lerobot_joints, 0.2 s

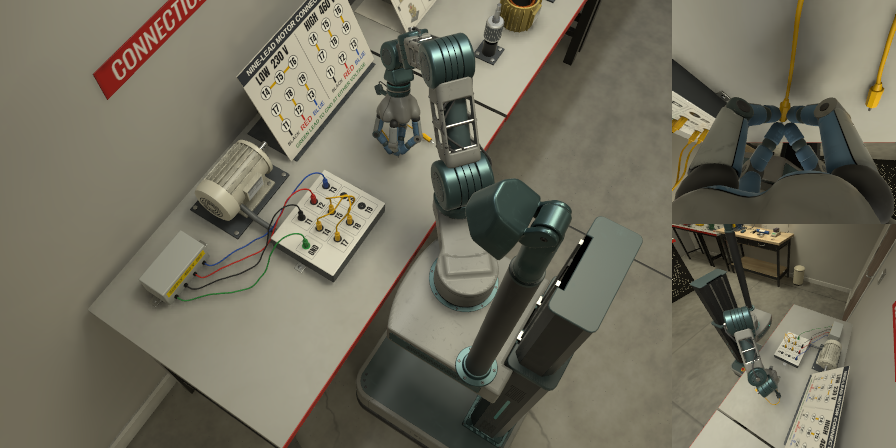R joints 53 -13 30 110 -18 66 137, 387 -252 58, -26 39 -88, -94 -32 14, 11, tips 0 -19 156, 18 0 155, 0 11 152, -10 0 152. Torso joints 581. Base. Camera -76 613 1539, 29 -36 -89, -83 -55 -5
{"j1.pos": 53.1, "j2.pos": -12.6, "j3.pos": 29.8, "j4.pos": 110.5, "j5.pos": -18.4, "j6.pos": 66.1, "j7.pos": 137.4, "grip.pos": 7, "thumb_x.pos": 0.0, "thumb_y.pos": -18.6, "thumb_z.pos": 155.5, "index_x.pos": 17.8, "index_y.pos": 0.0, "index_z.pos": 155.3, "middle_x.pos": 0.0, "middle_y.pos": 11.4, "middle_z.pos": 151.8, "ring_x.pos": -10.5, "ring_y.pos": 0.0, "ring_z.pos": 151.7, "t1.pos": 580.8, "forward.pos": 0.0, "left.pos": 0.0, "turn_left.pos": 0.0}

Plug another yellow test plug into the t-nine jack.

{"j1.pos": 54.9, "j2.pos": -18.6, "j3.pos": 26.3, "j4.pos": 115.5, "j5.pos": -21.4, "j6.pos": 66.4, "j7.pos": 134.7, "grip.pos": 0, "thumb_x.pos": 0.0, "thumb_y.pos": -14.6, "thumb_z.pos": 153.5, "index_x.pos": 9.8, "index_y.pos": 0.0, "index_z.pos": 151.3, "middle_x.pos": 0.0, "middle_y.pos": 11.4, "middle_z.pos": 152.8, "ring_x.pos": -12.3, "ring_y.pos": 0.0, "ring_z.pos": 152.5, "t1.pos": 580.9, "forward.pos": 0.0, "left.pos": 0.0, "turn_left.pos": 0.0}
